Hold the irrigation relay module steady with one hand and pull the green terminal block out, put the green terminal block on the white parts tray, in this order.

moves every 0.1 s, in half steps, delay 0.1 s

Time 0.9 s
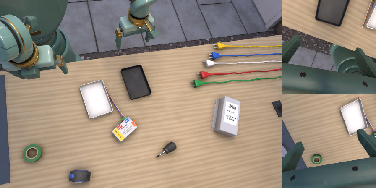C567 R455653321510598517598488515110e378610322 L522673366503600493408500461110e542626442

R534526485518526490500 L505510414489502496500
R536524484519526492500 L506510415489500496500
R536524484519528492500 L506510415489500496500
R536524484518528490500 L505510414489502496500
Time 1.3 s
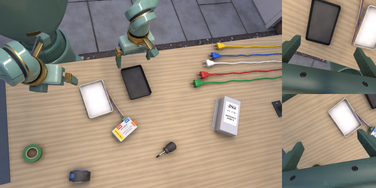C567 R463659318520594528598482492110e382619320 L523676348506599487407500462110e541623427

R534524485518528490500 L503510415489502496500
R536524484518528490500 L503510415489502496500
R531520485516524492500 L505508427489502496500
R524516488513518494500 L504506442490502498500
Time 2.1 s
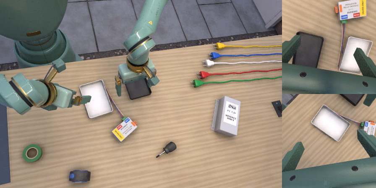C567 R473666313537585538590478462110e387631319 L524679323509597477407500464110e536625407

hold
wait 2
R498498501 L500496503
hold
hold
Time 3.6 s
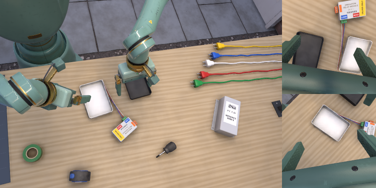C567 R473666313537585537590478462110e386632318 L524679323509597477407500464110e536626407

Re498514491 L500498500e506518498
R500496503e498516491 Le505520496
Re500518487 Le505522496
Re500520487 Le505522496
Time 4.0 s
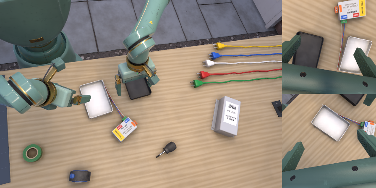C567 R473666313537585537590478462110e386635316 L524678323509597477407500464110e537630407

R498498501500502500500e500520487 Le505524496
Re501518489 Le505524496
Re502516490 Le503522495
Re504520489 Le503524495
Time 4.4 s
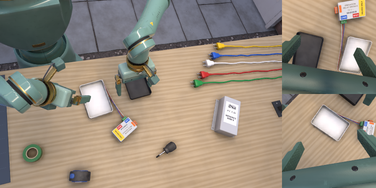C567 R473666313537585537590478461110e386639313 L524678323509597476407500464110e538635406

Re504520489 L500498500e503524495
Re505520491 L500498500e502526493
Re505520491 Le504526492
Re506518492 Le502522493
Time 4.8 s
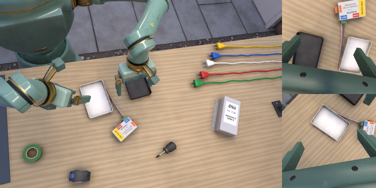C567 R473666313537585537590478462110e387644311 L524678323509597477407500464110e539640405

Re506516492 Le501520494
Re506520492 Le501524492
R500500500e509522492 L500500500e502526490
Re508518494 Le501522492
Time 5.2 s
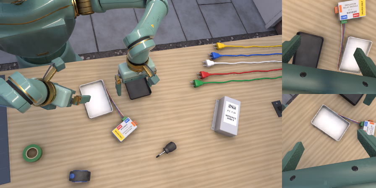C567 R473666313537585537590478461110e388648309 L524678323509597477407500464110e540645404

Re507516496 Le499520493
R500500503e509518495 L498500501e500522490
Re509518495 Le500522490
Re507518496 L500500500e498520491
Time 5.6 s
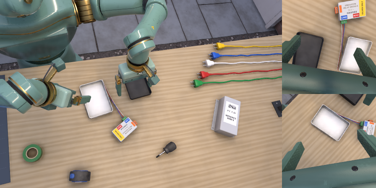C567 R473666313537585537590478462110e390652308 L524678323509597477407499464110e540650402

Re507516496 Le496516493
R500500500e506512498 Le498512494
Re504508499 Le499510496
L498500501
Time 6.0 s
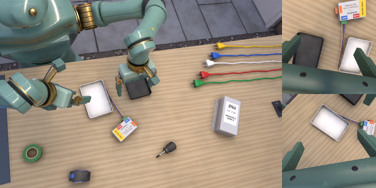C567 R473666312537585537590478462110e391655307 L524678323509597477407499464110e539654401

R498502501e502506499 Le499506496
hold
hold
hold
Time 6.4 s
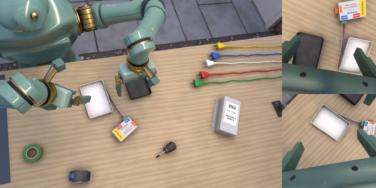C567 R473666313537585537590478462110e392656307 L524679323509597477407500464110e539655400

hold
hold
R500500500
R506504498502504499500 L500502500
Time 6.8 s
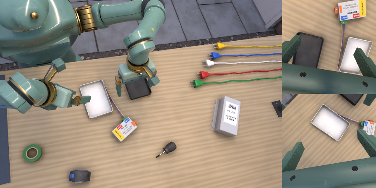C567 R473666313537585537590478462110e392656307 L524679323509597477407500464110e539655400

R518512490506508498500 L500504497
R533526483512516496500 L501508492499500498500e507514489
R545536476516524492500 L500512487e509518485
R550538472518526490500 L500514487e507518484
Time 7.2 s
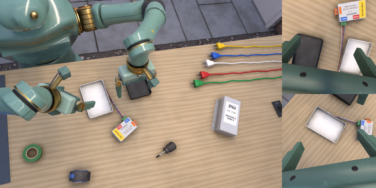C567 R478670310542582539585478452110e393659306 L525680322509597476407500464110e540656399

R551538471519526492500 L499512486499502498500e504514486
R554540471519528492500 L501514486e506516488
R554540471518528490500 L501514486497500500500e507518489
R554538471518528490500 L500512487e506518485
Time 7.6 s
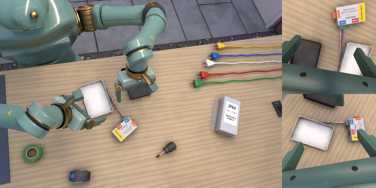C567 R490679303555573540573482434110e397669302 L525683318510596476407500464110e541660395

R554538469521528491500 L500512487e505518483
R553538467520528489500 L501514486499500498500e504518486
R552540468518528490500 L501514486e504518486
R552538468518528490500 L499514486497500500500
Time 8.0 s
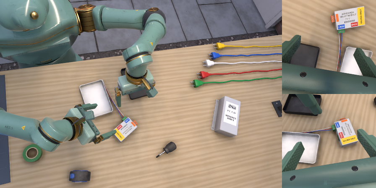C567 R501688296567563538556489418110e401679301 L525687315510596475407500464110e542664392

R553536470518530490500 L499512486
R547536472516526492500 L501512489499500498500
R538528477513520494500 L500508490
R523514484507512496500 L499504496
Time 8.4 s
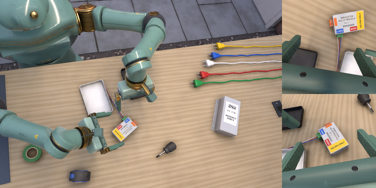C567 R512696290577555532539498408110e406687302 L525690312510596474407500464110e542666390

R509504495503506497500
hold
hold
L498498501
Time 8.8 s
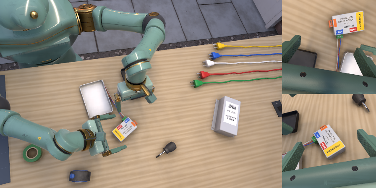C567 R514697288579553530536500407110e408689303 L525690311510596474407500464110e542667389

hold
Re495484497
Re490472498
Re492472499
Re494472502
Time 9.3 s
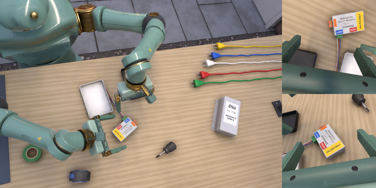C567 R514697288579553530535500406110e407686303 L525690311510596474407500464110e542667389

R498500501e494472502
Re495472504
hold
R498498501e503488503
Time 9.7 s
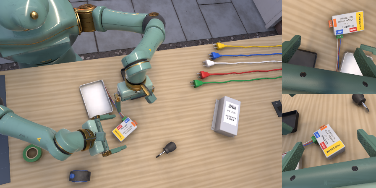C567 R514697288579553530535500406110e406680303 L525690311510596474407500464110e542667389

hold
hold
hold
R512514508500496500495 L495508497500500500470
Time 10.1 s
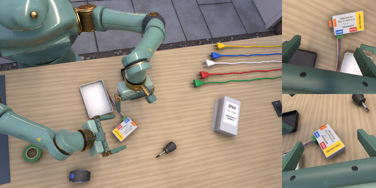C567 R514697288579553530536500407110e406678304 L525690311510596473407500464110e542667389

R524532517500492500490 L489518493500498500460
R525550518500490500500 L488530489501496502460
R517554512500492500496 L487536487503494503479
R509548508 L487540487504494502500
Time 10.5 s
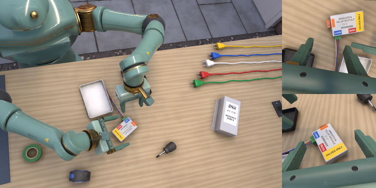C567 R517702290578553533539500408100e412683307 L524693310511596474407500463062e542668388

R504538505497498500495 L491542489503494500500
R500524503 L496534493503494500500
R500514503500500500500 L499524496
R498504501 L502512499
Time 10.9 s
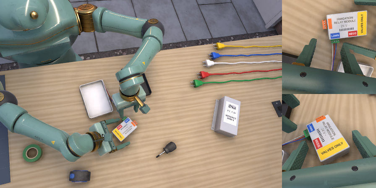C567 R519713291577553535542499409091e413688307 L522703307511597477409500458050e542671385

L500502500
hold
R500498500500500500474
hold
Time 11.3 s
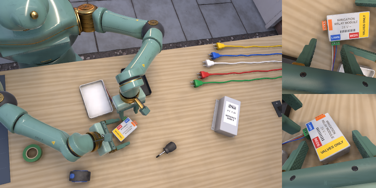C567 R519713291577553535542500409091e413688307 L522704307511597478409500458050e542672384

hold
hold
hold
hold
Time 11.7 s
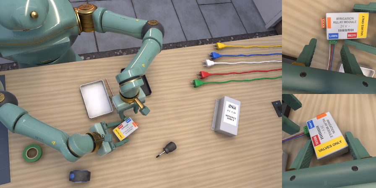C567 R519713291577553535542500409065e413688307 L522704307511597478409500458050e542672384

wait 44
R498498501500500500490
R498498501500500500490
R500498503500500500490
R500498503500500500490
R500498503500500500490
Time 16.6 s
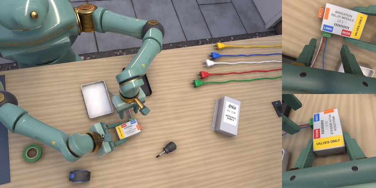C567 R519713291577553536542500409056e413688307 L522704307511597478409500458050e542672384

R498498501500500500490
R497498500
R492498496
R486498496500500500516
R489498496
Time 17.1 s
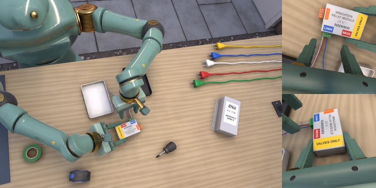C567 R518713291577553536542500409056e413688307 L522704307511597478409500458050e542672384

R494498499
hold
R500498503
R507498505
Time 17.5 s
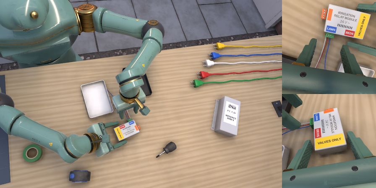C567 R517713291577553536542500409072e411688305 L522704307511597478409500458050e542672384

R512498508500500500460
R511498507500500500460
R504498502499500498460
R498498501499500498490
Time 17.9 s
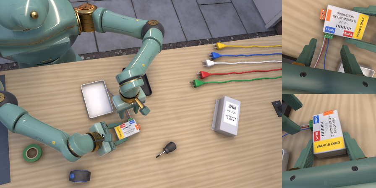C567 R519713291577553536542500409056e413688307 L522704307511597478409500458050e542672384

R498498501500500500490
R498498501500500500490
hold
hold
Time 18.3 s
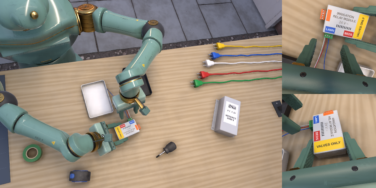C567 R519713291577553536542500409056e413688307 L522704307511597478409500458050e542672384

hold
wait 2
L503512500501498502486
L505526496504498502500
L506534495505500503500
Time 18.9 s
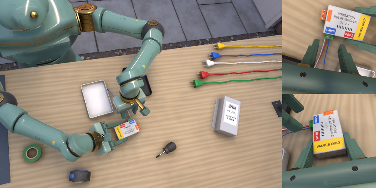C567 R519713291577553536542500409056e413688307 L522705307510597478409500458039e543672384

L506532495
L505528496503500500500
L500520497
L499512498
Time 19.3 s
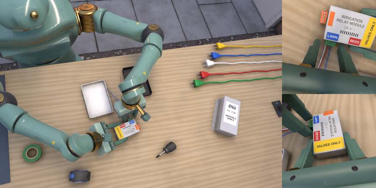C567 R519713291577553536542500409056e413688307 L524713305509598482410500457036e543676383

L500506500
hold
hold
L500498503498500501464
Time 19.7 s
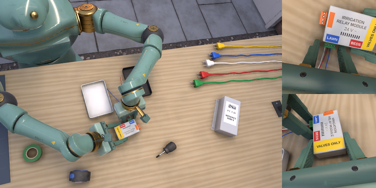C567 R519713291577553536542500409056e413688307 L524715305509598481410500457036e543677382

hold
hold
hold
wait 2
R502498499 L498498504
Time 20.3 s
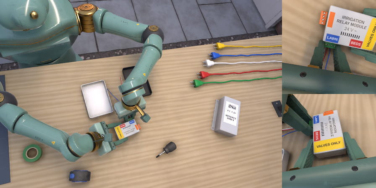C567 R519713292577553536542500409056e413688307 L524715305508598481410499457019e544677383

R500498497 L495498507500496500500
R501498494 L493498511500494500500
R502498490 L493498513502494499500
L491498518503494500500
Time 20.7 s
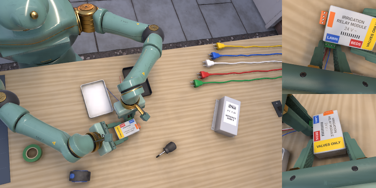C567 R519713292576553538545500411056e414689308 L523715306510598480411500455019e544677383

L490498519501494502500
L490498519501496502500
R501498489 L490500519
R499498506 L491498518
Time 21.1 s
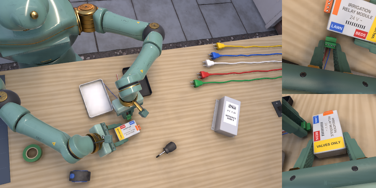C567 R519713290577553536542500409056e415689309 L522715309510598481412500452019e544676385

R498498507 L493498516500498500500
L495498509
hold
hold
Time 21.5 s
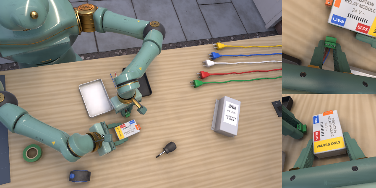C567 R519713291577553536542500409056e413689307 L521715311510598481413500451019e545676387

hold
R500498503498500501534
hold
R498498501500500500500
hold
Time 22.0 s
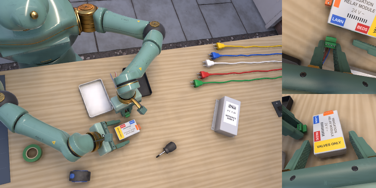C567 R519713291577553535542499409090e414688307 L521715311510598482413500451019e545676387

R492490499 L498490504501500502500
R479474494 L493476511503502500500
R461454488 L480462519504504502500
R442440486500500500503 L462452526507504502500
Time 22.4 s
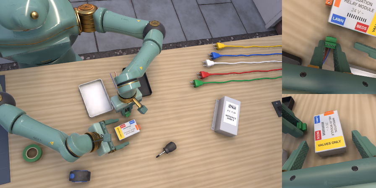C567 R518712291577553536542500409090e411687305 L521714311510598482413500451019e544674387

R429436486500500500510 L447452533508504504500
R421438489 L435460537509504505500
R420444493500498500509e417458475 L429474537509504505500
R414450495 L424486536509504505500
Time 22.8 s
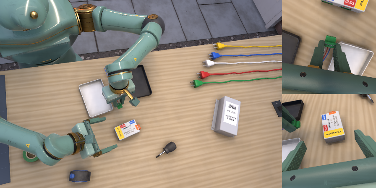C567 R503698288577553535542499409100e395679298 L510704318507599487411500454019e541666388

R411456498 L424496536509504505500
R409462502501500502500 L424506536509504505500
R419468504 L433514532509504505500
R434478505 L451518522
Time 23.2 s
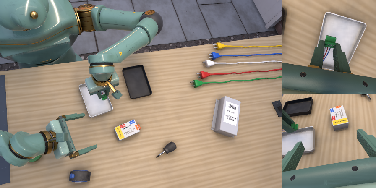C567 R485689287577553535542499409109e376672294 L494703326503600493410500456019e538661386

R460488504 L473516514505502503500
R483494504 L489508506503500503500
hold
L500498503
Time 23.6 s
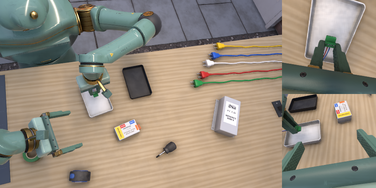C567 R475686288577553535542499409109e366670294 L487706329501600497409500458019e536660384

hold
hold
hold
hold
L500514500
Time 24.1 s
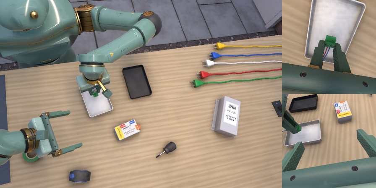C567 R475686288577553535542500409109e366670294 L487706329501600497410500457019e537660384

L500530500
L500536500
L498532501
R498498501 L498522501
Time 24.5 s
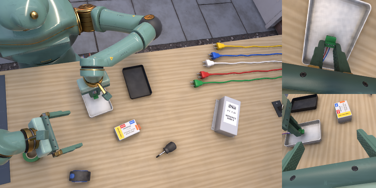C567 R475686288577553535542500409109e366670294 L487712329501600497410500457019e538663383

L500512500
hold
hold
hold
L500502503500500500517
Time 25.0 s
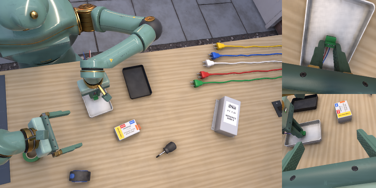C567 R475686288577553535542500409109e366670294 L487714329501600497410500457019e538665382

hold
hold
L500498500
L500492500
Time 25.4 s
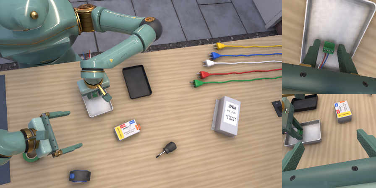C567 R475686287577553535542500409109e366671294 L487715329501600497410500457036e539665382

L498482501
L498464501497502497500
L498440501493500495500
L498424501488500494528e490472513
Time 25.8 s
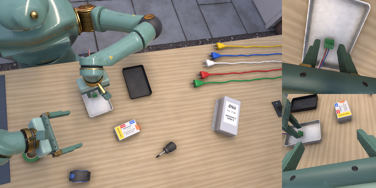C567 R475686287577553535542500409109e366670294 L487711329502600496409500458036e538663383

L500418503484500493500e493478513
L500426503482500491540e493482511
L498440504485500491540e492484506
L498460504491500495522e495490504
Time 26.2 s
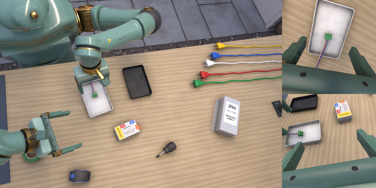C567 R475686288577553535542500409109e366671294 L487693329508598484409500458101e536657386

L500482503e497494503
Le499500498
L500500500
hold
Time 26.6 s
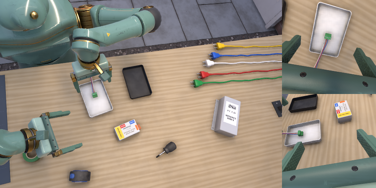C567 R475686287577553535542500409109e366671294 L487689330509598481409500458110e535656387

hold
hold
hold
hold
